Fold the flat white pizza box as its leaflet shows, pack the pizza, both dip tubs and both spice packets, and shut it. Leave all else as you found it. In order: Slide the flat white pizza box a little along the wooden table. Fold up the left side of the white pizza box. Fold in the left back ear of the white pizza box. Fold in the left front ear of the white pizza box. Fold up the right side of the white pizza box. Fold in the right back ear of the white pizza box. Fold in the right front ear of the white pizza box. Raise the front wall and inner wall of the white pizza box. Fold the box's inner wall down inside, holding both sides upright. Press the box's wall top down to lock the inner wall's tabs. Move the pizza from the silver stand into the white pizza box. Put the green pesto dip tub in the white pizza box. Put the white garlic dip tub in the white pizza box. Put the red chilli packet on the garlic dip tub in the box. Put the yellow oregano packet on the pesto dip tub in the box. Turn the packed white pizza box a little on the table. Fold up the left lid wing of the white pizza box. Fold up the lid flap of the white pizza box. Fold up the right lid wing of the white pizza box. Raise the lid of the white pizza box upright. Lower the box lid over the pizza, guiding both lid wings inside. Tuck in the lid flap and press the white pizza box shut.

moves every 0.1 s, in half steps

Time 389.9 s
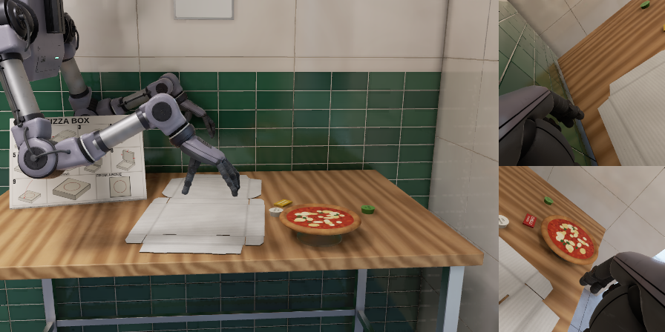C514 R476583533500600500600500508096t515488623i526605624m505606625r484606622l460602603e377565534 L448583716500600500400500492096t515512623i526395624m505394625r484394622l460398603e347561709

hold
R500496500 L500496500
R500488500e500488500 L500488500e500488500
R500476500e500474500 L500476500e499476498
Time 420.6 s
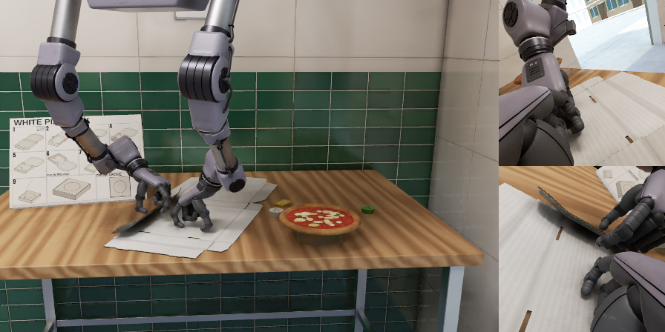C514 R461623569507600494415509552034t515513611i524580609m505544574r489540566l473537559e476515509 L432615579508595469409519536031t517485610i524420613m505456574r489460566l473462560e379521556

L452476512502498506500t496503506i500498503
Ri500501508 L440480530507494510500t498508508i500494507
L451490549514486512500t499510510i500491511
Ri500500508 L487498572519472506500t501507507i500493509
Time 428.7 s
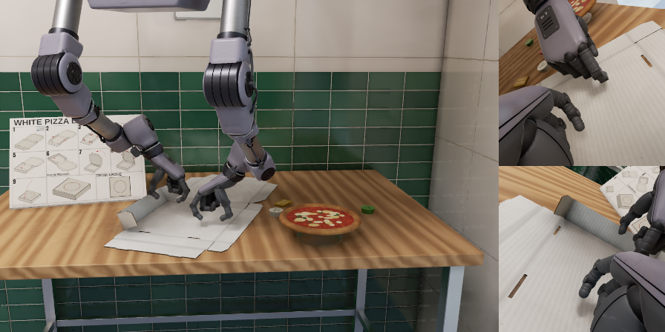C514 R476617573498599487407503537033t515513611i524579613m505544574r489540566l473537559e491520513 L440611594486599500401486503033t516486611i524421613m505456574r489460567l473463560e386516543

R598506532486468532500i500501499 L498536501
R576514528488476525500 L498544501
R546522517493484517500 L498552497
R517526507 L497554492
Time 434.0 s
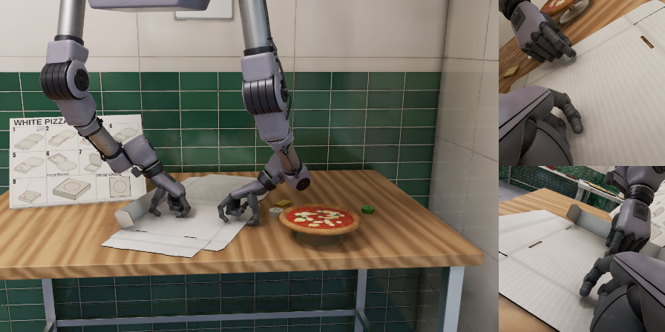C514 R490623580483596477403487519033t517513610i524579612m505544574r489540566l473537559e508526537 L440624595489599499401489501030t515487611i523428607m505456574r489460567l473463560e387520551

R478504500 L500526486i501483510
R480504499t497500502 L501526484t501499500i502481509
R480506499 L499526484i502477509
R482506498 Li502474509
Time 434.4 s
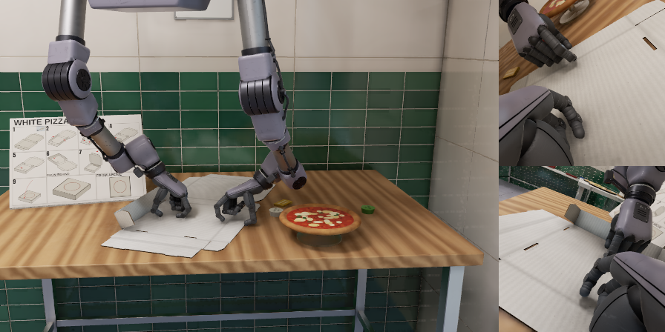C514 R488623581484596477403488519037t518510611i524579612m505544574r489540566l473537559e506526536 L442624595489599499401489501027t516487611i523434607m505456574r489460567l473463560e388520551

Rt495504501 Li502472508
Rt495506501 Lt500499501i503470508
Rt494507500 Li503468507
R485508496 Li503466507
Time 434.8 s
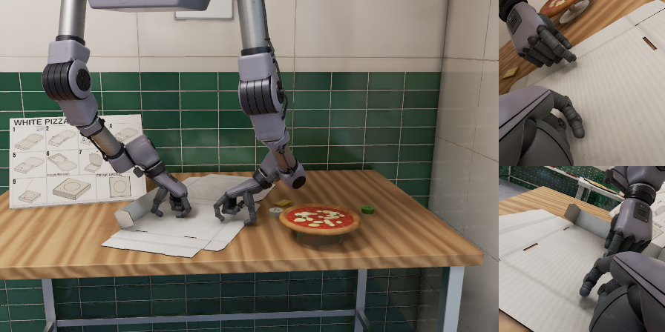C514 R488623581484596477402489519038t518509612i524579612m505544574r489540566l473537559e506526536 L441624595489599499401489501026t516486611i523433607m505456574r489460567l473463560e388520551

R483506497t494508499 Li503465506
R480502499t494509499 L497530485i503464505
R478498500t494510499 Lt499501501i503463505
R478496500t494511498 L499530484i503462504
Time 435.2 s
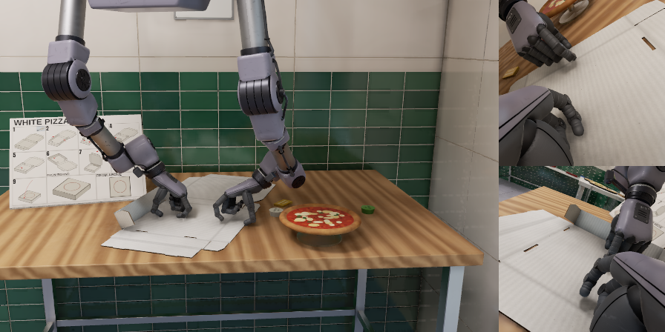C514 R488622581484596477402489519039t516508613i524579612m505544574r489540566l473537559e505526535 L441624594489599499401489501027t516485611i523430607m505456574r489460567l473463560e388520551

R481494501t495513497 Li503463504
R482492503t496514495 Lt500502501
R482492505t497516494
R482490505
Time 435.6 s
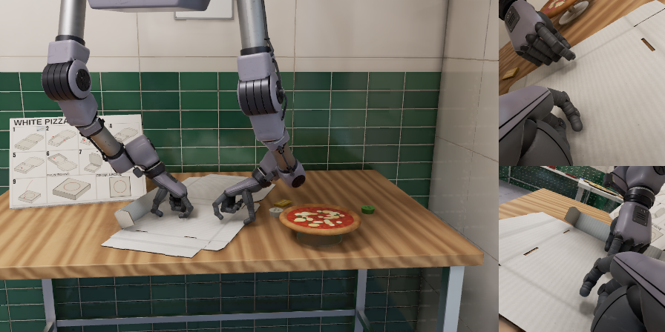C514 R487621580484596476403488519039t514507614i524579612m505544574r489540566l473537559e505526535 L441624594490599499401490502031t514486611i524424607m505456574r489460567l473463560e388520551

R482490505t498516493 Li503469505
R479490505 Lt502501502i503470505
R479492505t498515492
R477492506
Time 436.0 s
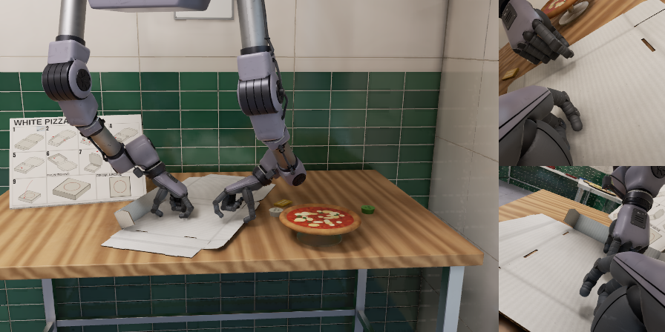C514 R488620580484596477403488519038t514509614i524579612m505544574r489540566l473537559e505526533 L442624594490599499401490502032t514487611i524424607m505456574r489460567l473463560e388520551

R477490506t499515492 Lt503500502i503471506
R476490507t499515492
R476492507 Li502472506
R473492507t499514492
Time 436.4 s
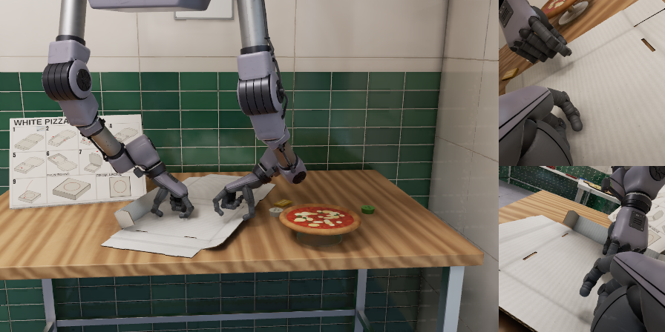C514 R488618580484596477403488519036t515511612i524579612m505544574r489540566l473537559e505526532 L442624594489599499401489502032t514488611i524424607m505456574r489460567l473463560e388520551

R470492506 Lt503499502
R470492506 Lt504498502i503473506
R469494505 L490530490
R469494505 L488528489i502474507
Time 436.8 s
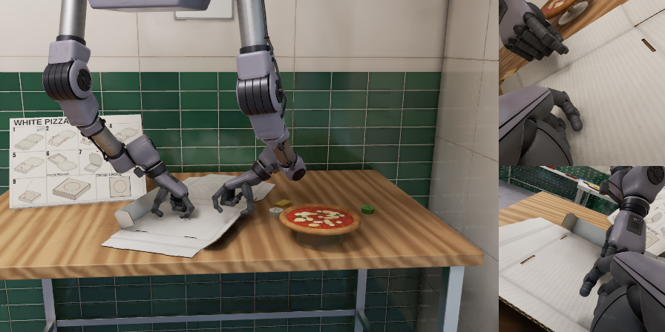C514 R487616581484596477403488519031t516516608i524579612m505544574r489540566l473537559e504526531 L442624594489599499401489502033t514488611i524424607m505456574r489460567l473463560e388520551

R469494505t497508497 L486526490t504497502i502475507
R467492506 L484526491
R465492505t496505499 L483524493i502477507
R461492508t496504500 L483524493t503499501i502479507
